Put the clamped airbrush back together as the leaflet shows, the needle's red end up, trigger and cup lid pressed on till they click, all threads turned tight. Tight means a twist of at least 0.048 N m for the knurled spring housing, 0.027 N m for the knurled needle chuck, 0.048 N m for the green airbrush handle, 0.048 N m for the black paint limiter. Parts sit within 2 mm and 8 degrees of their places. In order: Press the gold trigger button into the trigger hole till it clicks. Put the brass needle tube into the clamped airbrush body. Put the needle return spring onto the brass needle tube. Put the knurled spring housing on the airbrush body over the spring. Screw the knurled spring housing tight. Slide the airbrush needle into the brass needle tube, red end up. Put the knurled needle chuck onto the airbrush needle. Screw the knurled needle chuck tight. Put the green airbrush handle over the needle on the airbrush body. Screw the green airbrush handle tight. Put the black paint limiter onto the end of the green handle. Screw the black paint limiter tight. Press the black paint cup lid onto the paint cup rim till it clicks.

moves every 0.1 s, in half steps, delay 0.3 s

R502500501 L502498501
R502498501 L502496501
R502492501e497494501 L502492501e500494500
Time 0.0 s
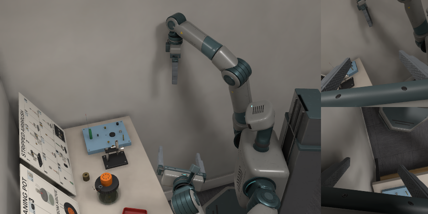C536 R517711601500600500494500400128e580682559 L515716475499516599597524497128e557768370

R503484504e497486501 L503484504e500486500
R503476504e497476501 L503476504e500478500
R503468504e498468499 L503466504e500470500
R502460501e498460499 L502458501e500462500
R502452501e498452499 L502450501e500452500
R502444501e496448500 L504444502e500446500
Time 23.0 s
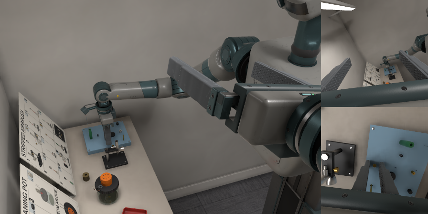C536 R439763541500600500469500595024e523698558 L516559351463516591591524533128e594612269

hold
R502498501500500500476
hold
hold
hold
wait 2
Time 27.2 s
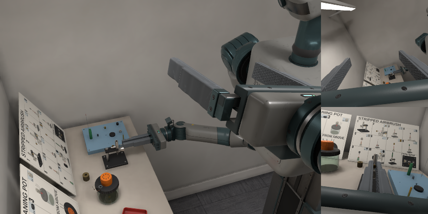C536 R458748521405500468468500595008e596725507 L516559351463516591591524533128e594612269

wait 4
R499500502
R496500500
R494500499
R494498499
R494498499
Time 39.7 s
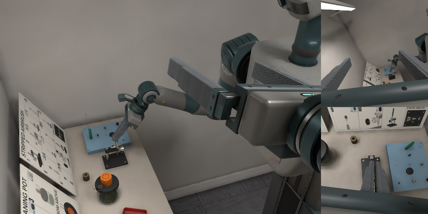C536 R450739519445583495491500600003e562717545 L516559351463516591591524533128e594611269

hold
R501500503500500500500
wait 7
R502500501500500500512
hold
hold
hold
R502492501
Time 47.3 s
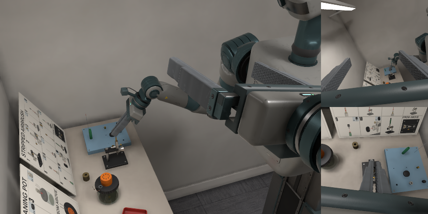C536 R450731519441580494491500600006e562716546 L516559351463516591591524533128e594611269

R503502504
R503504504
R503506504
R503508504
R501508503
R501508503
R502506501
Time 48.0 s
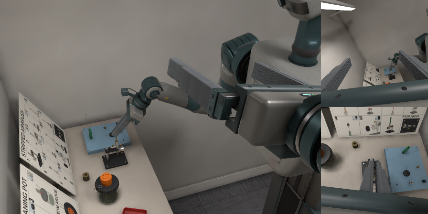C536 R450732519441580494491500600006e563716546 L516559351463516591591524533128e594611269

R502508501
R502510501
R502514501
R502514501
R502514501
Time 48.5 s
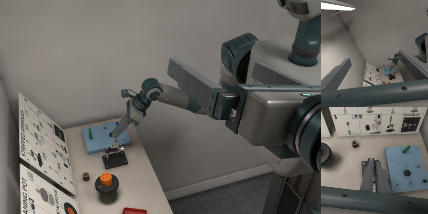C536 R450734519441580494491501600006e564717545 L516559351463516591591524533128e594611269

R502514501
R502512501
R502510501
R501508503
R501508503
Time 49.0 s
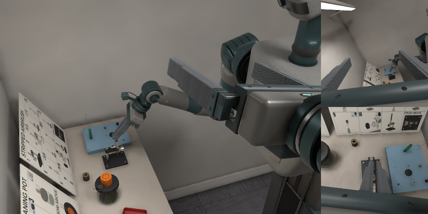C536 R450737519441580494491500600006e565717544 L516559351463516591591524533128e594611269

hold
R502504501
R502502501
R502502501
hold
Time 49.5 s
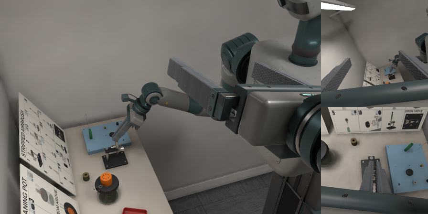C536 R450739519441580494491500600006e566717544 L516559351463516591591524533128e594611269

hold
hold
R501498503500500500510
hold
hold
hold
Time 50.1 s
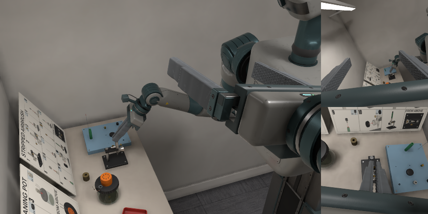C536 R450739519441580494491500600016e566717544 L516559351463516591591524533128e594611269

R502488501
R504466502503500499500
R503446513505494494503
R501440530510488489500
R501458556517476479500
R501492588524464470500
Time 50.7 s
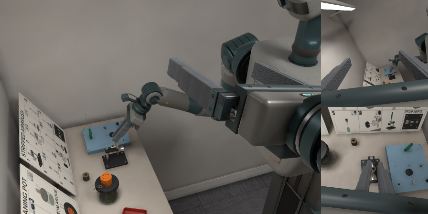C536 R450736519441580495491500600017e564716545 L516559351463516591591524533128e594611269

R503526611529452461506
R505552621530442453500e439394604
R506570619529434450500e433396590
R507580617526432448500e427404571
R507586611520434452500e425416552
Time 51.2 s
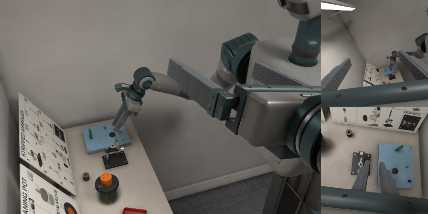C536 R450733533457590496469489594025e553700565 L516559351463516591591524533128e594611269

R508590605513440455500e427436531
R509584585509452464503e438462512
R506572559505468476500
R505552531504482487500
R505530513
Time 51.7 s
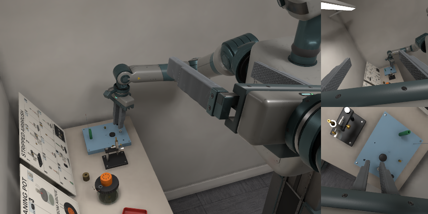C536 R451751556492600499427495569025e538685575 L516559351463516591591524533128e594611269

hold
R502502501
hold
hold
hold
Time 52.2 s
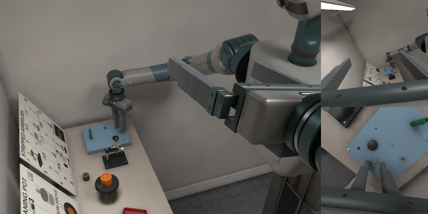C536 R452759561501600501420500560028e535685574 L516559352463516591591524533128e594612269

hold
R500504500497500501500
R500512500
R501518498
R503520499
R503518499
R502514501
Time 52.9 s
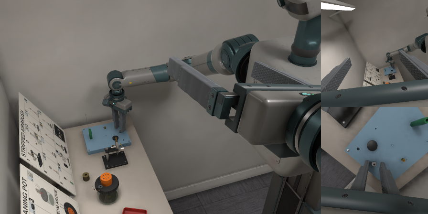C536 R451761561500600500420500560028e535685574 L516559352463516591591524533128e594612269

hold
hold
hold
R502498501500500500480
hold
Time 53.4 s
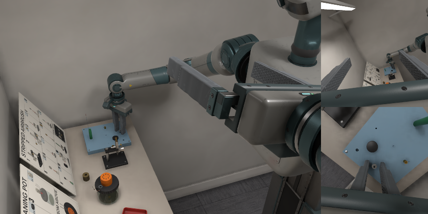C536 R451764561500600500420500560028e535686573 L516559352463516591591524533128e594612269

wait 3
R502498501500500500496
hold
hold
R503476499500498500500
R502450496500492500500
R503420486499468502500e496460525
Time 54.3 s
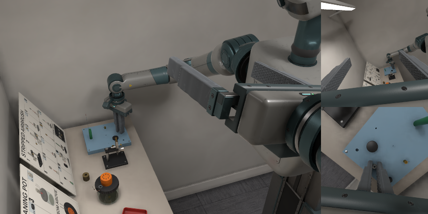C536 R451764561500600499420501560012e535686573 L516559351463516591591524533128e594612269

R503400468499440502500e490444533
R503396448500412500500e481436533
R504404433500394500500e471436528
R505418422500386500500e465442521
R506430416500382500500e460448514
